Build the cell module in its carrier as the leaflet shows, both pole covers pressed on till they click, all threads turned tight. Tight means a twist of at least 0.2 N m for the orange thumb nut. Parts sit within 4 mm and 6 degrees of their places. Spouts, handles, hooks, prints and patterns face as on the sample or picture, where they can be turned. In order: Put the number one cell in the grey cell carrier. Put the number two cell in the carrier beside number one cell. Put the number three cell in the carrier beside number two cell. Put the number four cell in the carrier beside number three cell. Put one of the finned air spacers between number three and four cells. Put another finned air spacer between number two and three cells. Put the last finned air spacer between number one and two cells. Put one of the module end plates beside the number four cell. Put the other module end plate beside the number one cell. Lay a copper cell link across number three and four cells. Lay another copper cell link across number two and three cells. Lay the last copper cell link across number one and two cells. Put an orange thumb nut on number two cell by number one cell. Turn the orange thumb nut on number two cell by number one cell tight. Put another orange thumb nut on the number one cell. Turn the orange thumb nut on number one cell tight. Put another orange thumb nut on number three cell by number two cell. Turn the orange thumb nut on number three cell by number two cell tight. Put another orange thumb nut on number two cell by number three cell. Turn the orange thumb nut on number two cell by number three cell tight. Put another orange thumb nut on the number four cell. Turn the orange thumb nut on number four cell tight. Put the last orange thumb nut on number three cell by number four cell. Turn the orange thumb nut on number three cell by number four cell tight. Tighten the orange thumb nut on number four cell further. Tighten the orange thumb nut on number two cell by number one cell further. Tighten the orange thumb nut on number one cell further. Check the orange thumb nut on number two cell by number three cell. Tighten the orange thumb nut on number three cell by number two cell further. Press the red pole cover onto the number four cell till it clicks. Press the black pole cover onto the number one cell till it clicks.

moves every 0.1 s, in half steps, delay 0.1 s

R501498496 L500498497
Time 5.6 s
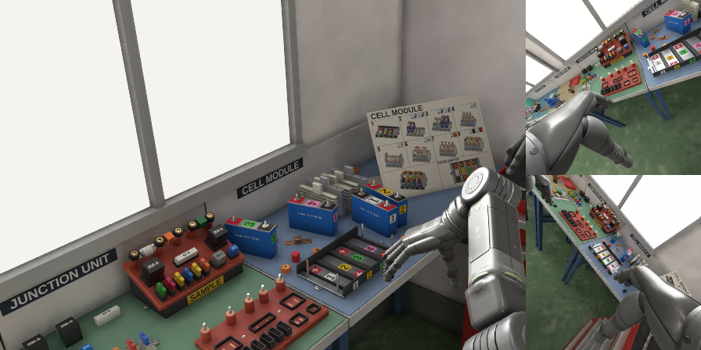C524 R640633524500600500410500544096t515488623i521606624m504606625r487607622l472604602e720636516 L562655468500600500590500456096t515512623i521394624m504394625r487393622l472396602e566628382

R501492496 L501492496
R504480496501500501500e506484497 L504480496501500501500e496504510
R506464494e513466496 L506462494e495498514
R508452494e517450494 L506450494e499486513
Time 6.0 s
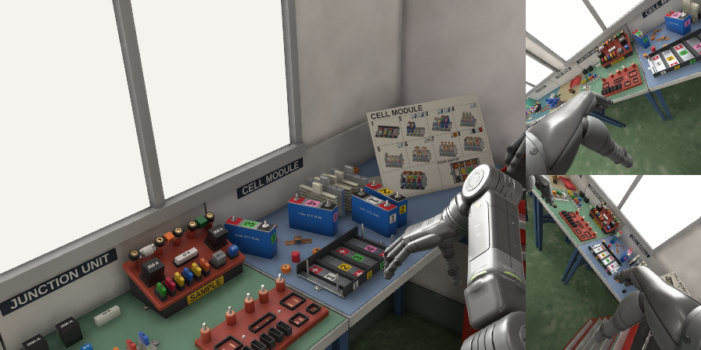C524 R640630524499600500410499544096t515488623i521606624m504606625r487607622l472604602e720635515 L562652468500600500590501456096t515512623i521394624m504394625r487393622l472396602e566628382

R506444494e514440491 L506442494e506478514
R503440497e511434489 L503440497e510476515
R500446497e510440490 L500448497e510474513
R499452499e510446493 L499454499e510472507
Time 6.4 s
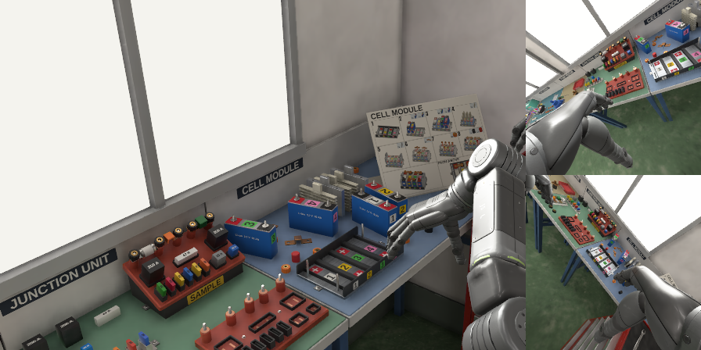C524 R641619523499600500410499544096t515488623i521606624m504606625r487607622l472604602e722623513 L564640467499600501590501456096t515512623i521394624m504394625r487393622l472396602e567624385

R500454497e510450496 L499456499e510470507
R500454497e510450496 L500456497e510470507
R499454496e510448496 L500456497e510470507
R497454497e508446494 L500454497e510470510
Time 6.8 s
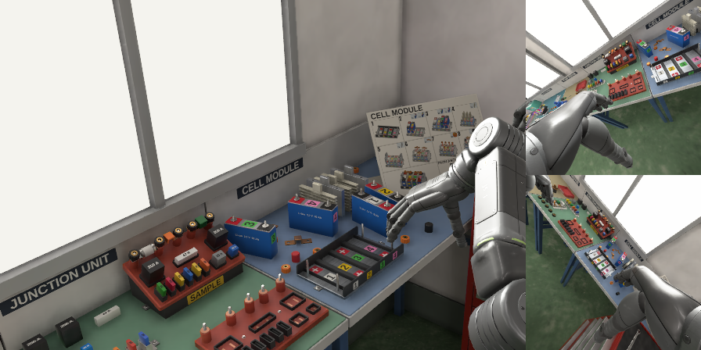C524 R641610523499600500410499544096t515488623i521606624m504606625r487607622l472604602e724612512 L563632467500600500590501456096t515512623i521394624m504394625r487393622l472396602e568618386

R497456497e507448496 L499458499e509472508
R497456500e506450497 L497458500e510474510
R497456500e504452499 L497460500e509476511
R497458500e504452499 L496458499e507478513
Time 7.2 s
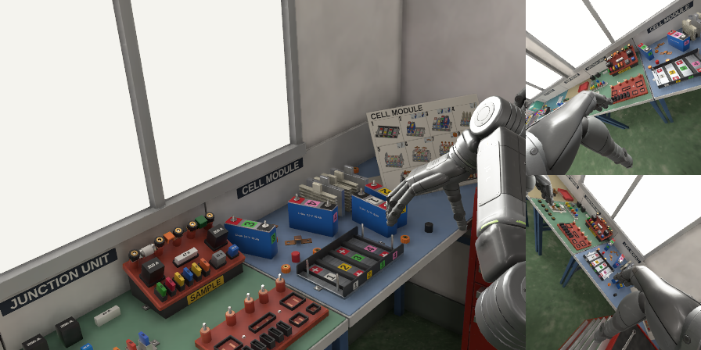C524 R641601523499600500410499544096t515488623i521606624m504606625r487607622l472604602e725601510 L563623468500600501590501456096t515512623i521394624m504394625r487393622l472396602e570612387

R496464499500500500500e504456501 L497466497e504484513
R496476499e504466504 L497478497499500499500e503494514
R496490499 L499494499e502506516
Le500512508
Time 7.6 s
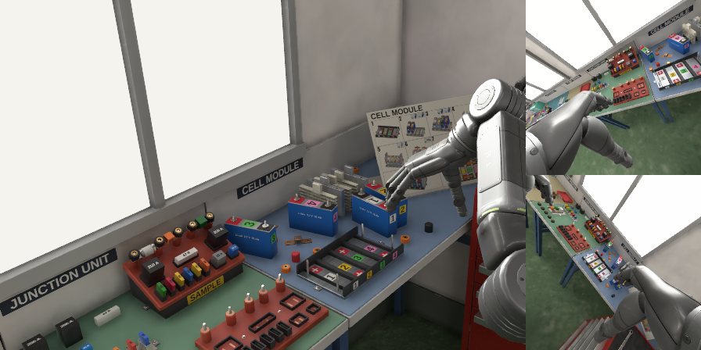C524 R640595524500600500410500544096t515488623i521606624m504606625r487607622l472604602e726591510 L563617468500600500590500456096t515512623i521394624m504394625r487393622l472396602e571609389

hold
R500494497500500500500
hold
hold
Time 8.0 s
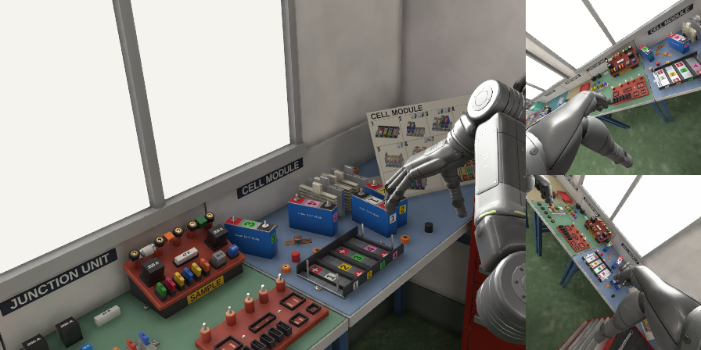C524 R640596524500600500410500544096t515488623i521606624m504606625r487607622l472604602e726591511 L562618468500600500590500456096t515512623i521394624m504394625r487393622l472396602e571611390

B502499499
B508497496
B517493492
L494500503 B526488487
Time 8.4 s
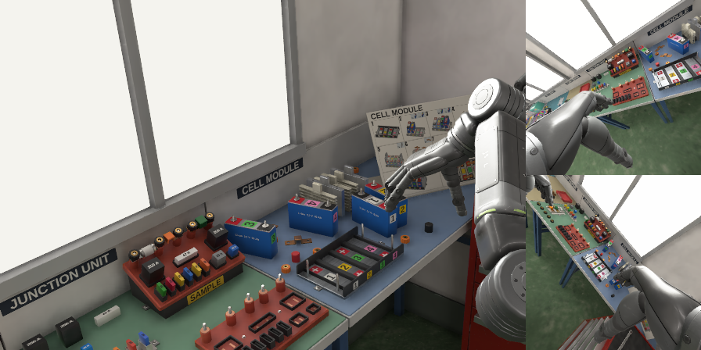C524 R640595525499600500411499545096t515488623i521606624m504606625r487607622l472604602e726591511 L562617469500600500589500455096t515512623i521394624m504394625r487393622l472396602e570610392

B535484483
R492502506 B542481479
B549479476
B554476473
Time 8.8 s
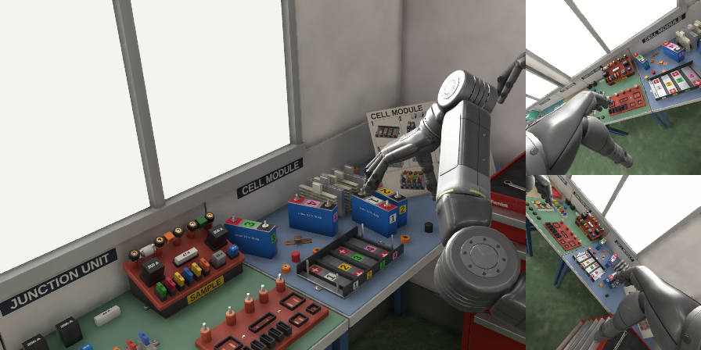C524 R636596540500600500413500549096t515488623i521606624m504606625r487607622l472604602e721591520 L555618488500600500587500451096t515512623i521394624m504394625r487393622l472396602e561610408

B559473471
B563471469
B566470468
B568469466
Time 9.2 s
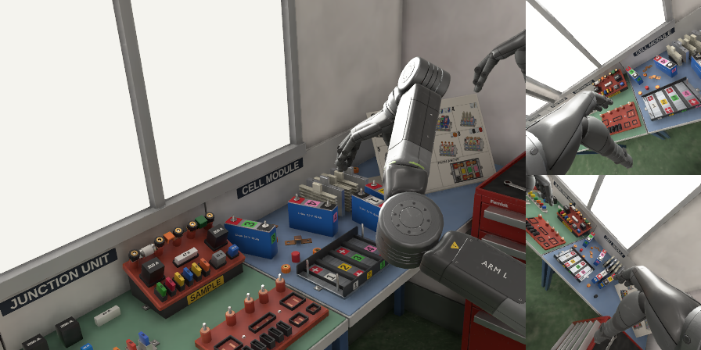C524 R631595562500600500417500556096t515488623i521606624m504606625r487607622l472604602e715591535 L546617518500600500583500444096t515512623i521394624m504394625r487393622l472396602e546610436

B567469467
B566470467
B564471468
B561472469
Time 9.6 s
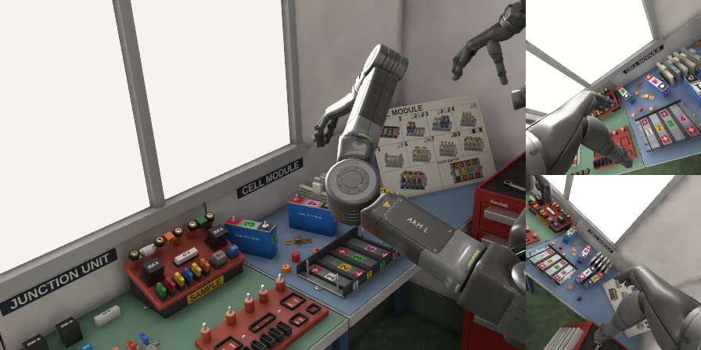C524 R627596590500600500423500564096t515488623i521606624m504606625r487607622l472604602e709591554 L538618554500600500577500436096t515512623i521394624m504394625r487393622l472396602e531610472

B558474472
B552477475
B546480477
B539483480
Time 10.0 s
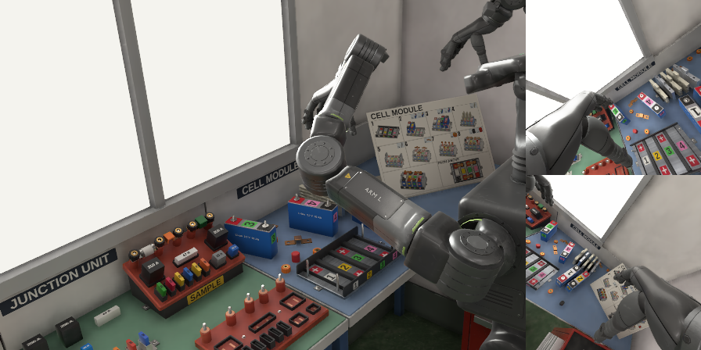C524 R626596612500600500428500570096t515488623i521606624m504606625r487607622l472604602e704591570 L535618583500600499572500430096t515512623i521394624m504394625r487393622l472396602e520610503

B531486485
B523490489
B514494493
hold
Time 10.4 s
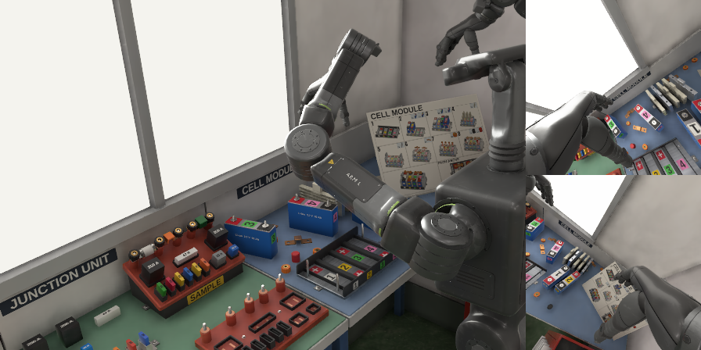C524 R627596624500600500431500573096t515488623i521606624m504606625r487607622l472604602e703591580 L534618598500600500569500427096t515512623i521394624m504394625r487393622l472396602e515610521

hold
hold
hold
hold
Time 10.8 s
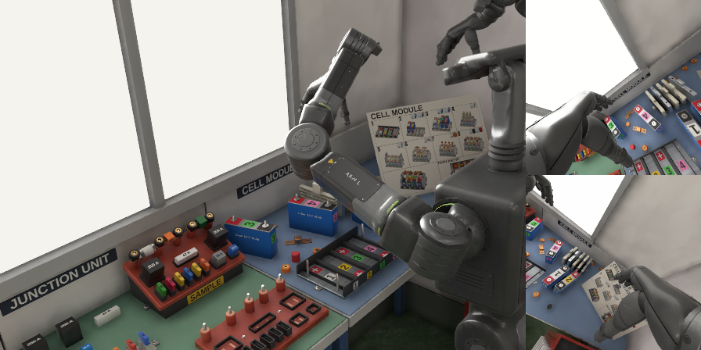C524 R627595623500600500431500573096t515488623i521606624m504606625r487607622l472604602e703591581 L535617598500600500569500427096t515512623i521394624m504394625r487393622l472396602e515610523

hold
hold
hold
hold
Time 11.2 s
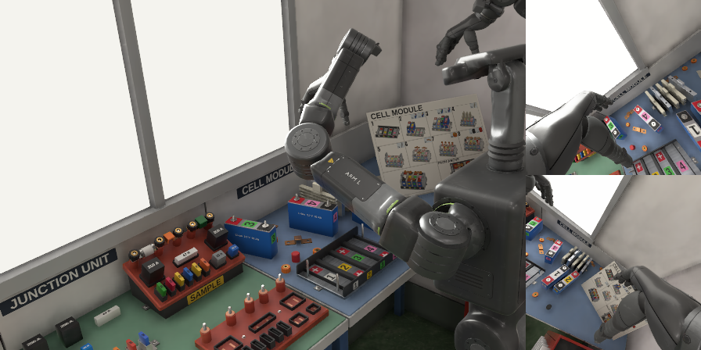C524 R627596624500600500431500573096t515488623i521606624m504606625r487607622l472604602e703591581 L535618599500600500568500427096t515512623i521394624m504394625r487393622l472396602e515610523

E502503
R499498497 E511521
E526551
E543585
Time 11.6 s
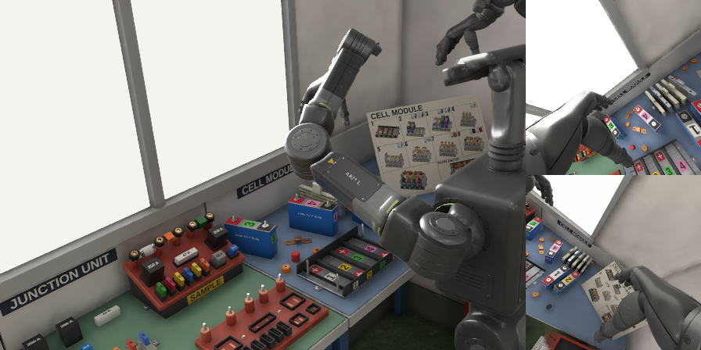C524 R627596624500600500431500573096t515488623i521606624m504606625r487607622l472604602e703591581 L534618599500600500569500427096t515512623i521394624m504394625r487393622l472396602e515610523

E556609
E559615
E552601
E535569
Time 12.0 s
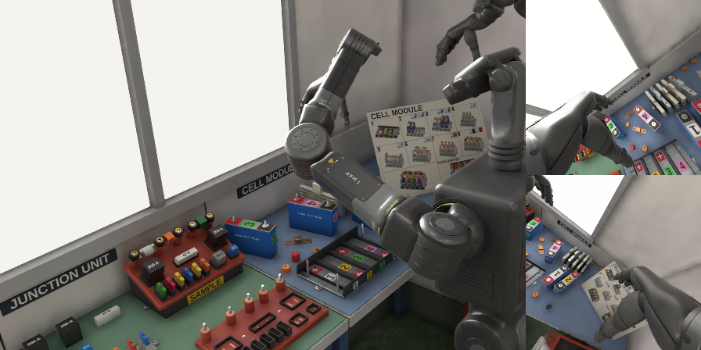C524 R627596624500600500431500573096t515488623i521606624m504606625r487607622l472604602e703591581 L535618599500600500568500427096t515512623i521394624m504394625r487393622l472396602e515610523

hold
hold
hold
hold
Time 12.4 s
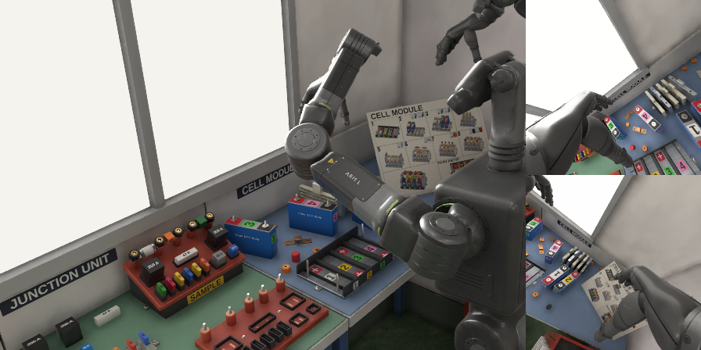C524 R627596624500600500431500573096t515488623i521606624m504606625r487607622l472604602e703591581 L535618599500600500569500427096t515512623i521394624m504394625r487393622l472396602e515610523

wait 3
Li499500500m500504500
Li498500500m500524497r500516501l500505502
Li496500500m501550480r500544493l502529507
Li495500500m502554456r502561465l506557491
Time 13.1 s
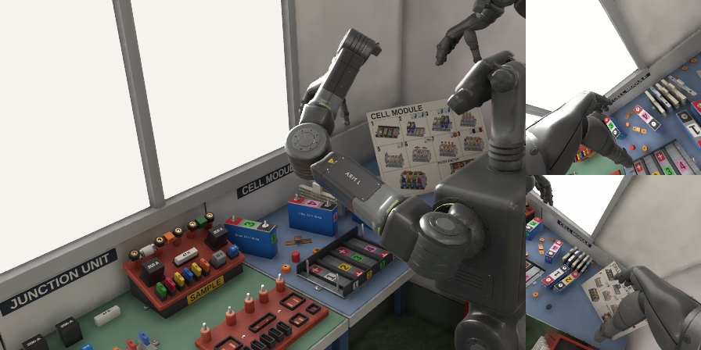C524 R627596624500600500431500573096t515488623i521606624m504606625r487607622l472604602e703591581 L535618599500600500569500427094t515512623i520394624m504411624r487404623l472400604e515610523

Lm502533457r503546448l507557463
Lm501511475r502518458l504531455
Lm500502493r501503482l501507469
Lm500501495l500500490
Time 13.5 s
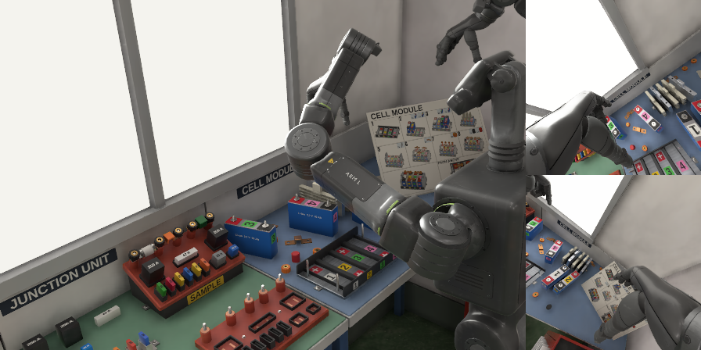C524 R627596624500600500431500573096t515488623i521606624m504606625r487607622l472604602e703591581 L535618599500600500569500427071t515512623i515396624m506456579r490459571l478462567e515610523

Lt500499501i500502501r500500496l501500495
L504494501501508501500t500493501i500507501r500500496e501488496
L512488505501520501500t500488502i500512501l500499498e501482493
L520494507503530503500t500486501i500512500e495484488
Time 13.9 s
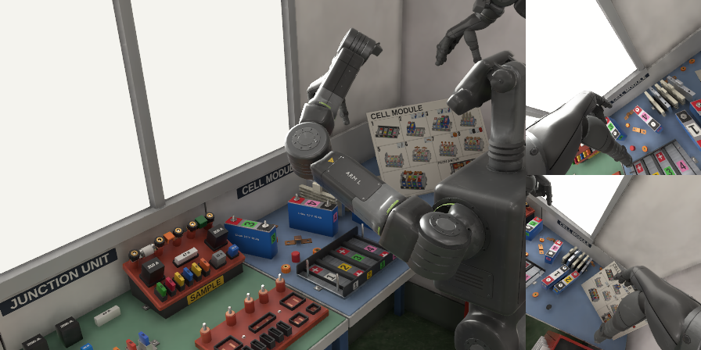C524 R627596624500600500431500573096t515488623i521606624m504606625r487607622l472604602e703591581 L535617599499600500566501425065t515509624i515402626m506457574r490460567l479461560e515610523

L523510510504534501500i500511500e488494486
L523526510504536501500i500511500e482500484
L523532510504536501500t500496499i500510500e481508485
L523538510504536501500t500491500i500504500e483518492
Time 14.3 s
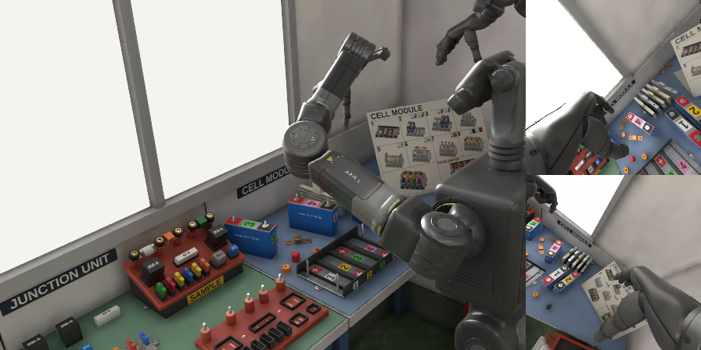C524 R627596624500600500431500573096t515488623i521606624m504606625r487607622l472604602e703591581 L540620602498600502546503412044t515496625i515418626m506457574r490460566l479461560e513608520

L525540511504536501500t500489500i500503500e481530494
L525540511506538500500t500500499i500503500
L523540510506538500500t500488499i501518497m500500498r500499498l500500498
L523542510506536500500t500499500i500501500m501500500r500499500l501500500
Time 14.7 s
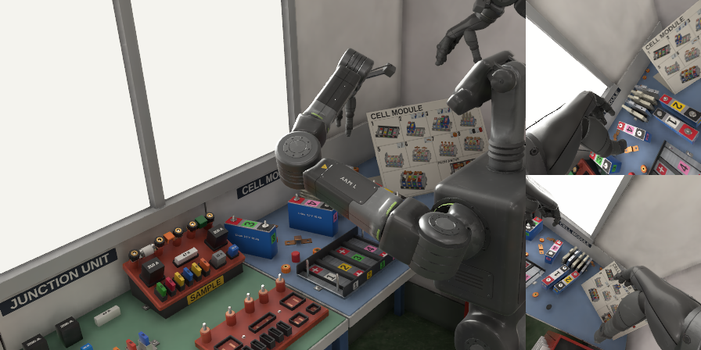C524 R627596624500600500431500573096t515488623i521606624m504606625r487607622l472604602e703591581 L545628604498600506522506403034t515489624i515423626m506457574r490460566l479461560e509613519

L523544510506536500500t500497500m500500501
L525546511506536500500i499491501r500500501l500500501
L522546512504536498500
L522548512504536498500
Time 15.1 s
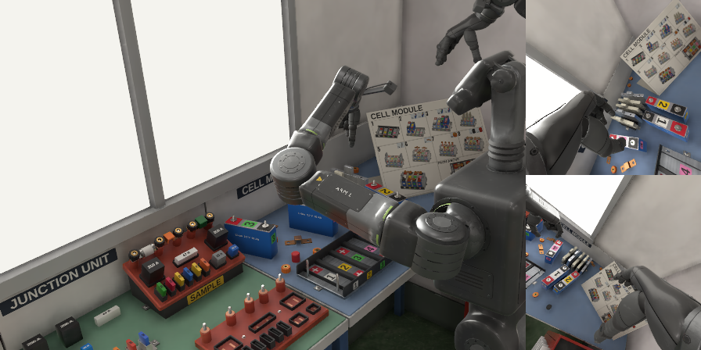C524 R627596624500600500431500573096t515488623i521606624m504606625r487607622l472604602e703591581 L550637607500600510497510401029t515484624i515423626m506457574r490459566l479461560e507622519

L522548512504536498500
L523548510506538500500
L523550510506536500500
L523552510504536498500
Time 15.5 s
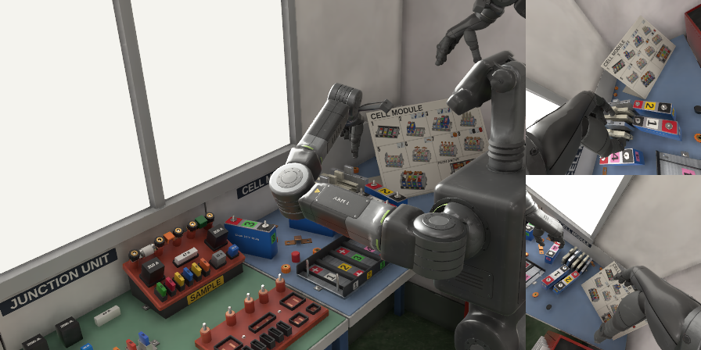C524 R627596624500600500431500573096t515488623i521606624m504606625r487607622l472604602e703591581 L555647610503599512472513405030t515484624i515422626m506457575r490459566l478461560e506632520

L525554511503536497500
L522554512503538497500
L522556512506538497500
L522556512506536497500e518540513
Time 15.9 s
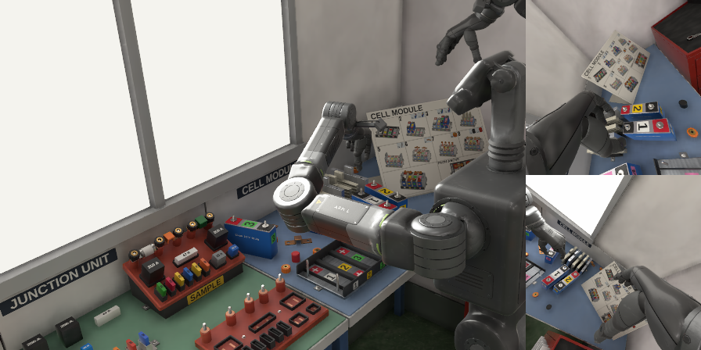C524 R627596624500600500431500573096t515488623i521606624m504606625r487607622l472604602e703591581 L560658613508599513449515416030t515484624i515422626m506457575r490459566l478461560e508641522

L522558512506536497500
L522560512503536497500
L525566511503538497500
L520568510503532497500
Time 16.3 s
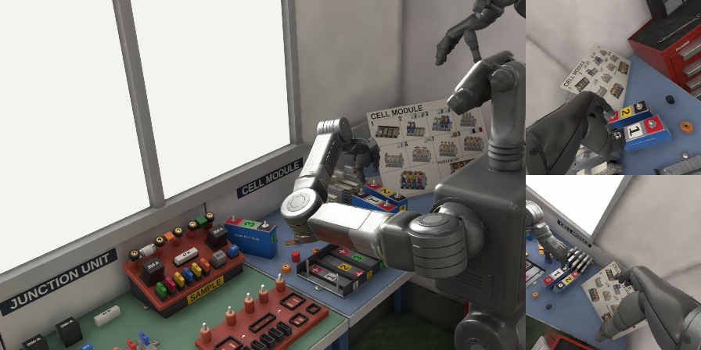C524 R627596624500600500431500573096t515488623i521606624m504606625r487607622l472604602e703591581 L565671615514598513430519431030t515484624i515422626m506457575r490459566l478461560e512650525

L516566506503526497500e522522512
L509544502501516499500e509504505
hold
hold
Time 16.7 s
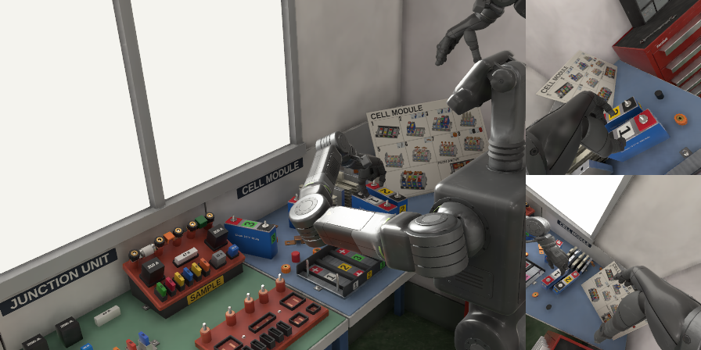C524 R627596624500600500431500573096t515488623i521606624m504606625r487607622l472604602e703591581 L568682617517598511420521444030t515484624i515422626m506457575r490459566l478461560e517655528

hold
hold
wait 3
L498496496
hold
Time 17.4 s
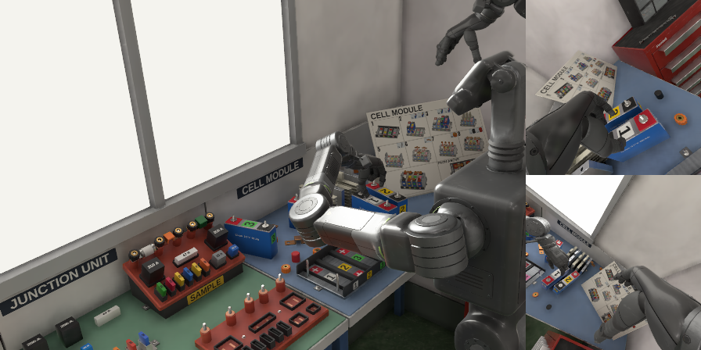C524 R627596624500600500431500573096t515488623i521606624m504606625r487607622l472604602e703591581 L568682617517598512420520444030t515484624i515422626m506457575r490459566l478461560e517655528

hold
L499498499
hold
L499504499
L500518500e500500497
L500534500e499498499
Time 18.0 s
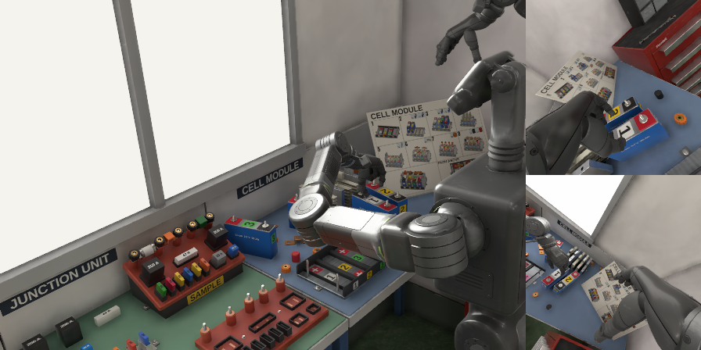C524 R627596624500600500431500573096t515488623i521606624m504606625r487607622l472604602e703591581 L568682617517598511420520444030t515484624i515422626m506457575r490459566l478461560e517655528

L499542499
L499542499
L499536499
L499526499
